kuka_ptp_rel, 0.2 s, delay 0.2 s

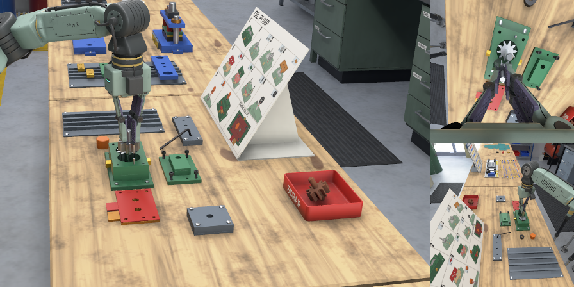R joints -59 109 68 107 -115 -104 26, 656 11 103, 0 0 -100, 98 17 0, 10. Torso joints 561. Base. Camera 388 -1304 668, 31 86 -40, 95 -32 4

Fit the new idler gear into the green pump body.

PTP_REL {A1 -0.04, A2 -0.39, A3 0.34, A4 0.42, A5 0.41, A6 0.31, A7 -0.13}
GRIP(0.0)
